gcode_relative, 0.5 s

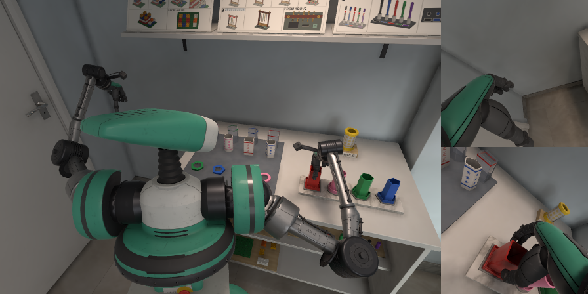R 366 -511 95, 0 1 -100, 95 -33 0, 52, tips 15 13 125, 24 80 126, 7 80 125, -10 41 61, -22 40 56. L 669 328 287, 0 0 -100, -100 0 0, 96, tips 15 12 123, 21 -106 124, 4 -106 125, -13 -107 122, -28 -104 102. Base. Camera -380 -150 784, 81 2 -59, -1 -100 -5

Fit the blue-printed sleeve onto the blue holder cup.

T1 G91 G1 X32.4 Y19.6 Z38.2 A0.0 B-0.1 C0.7 S52.9
T1 M100 (ring) 0.1 -0.3 4.2
T1 M100 (little) -0.1 0.0 1.0
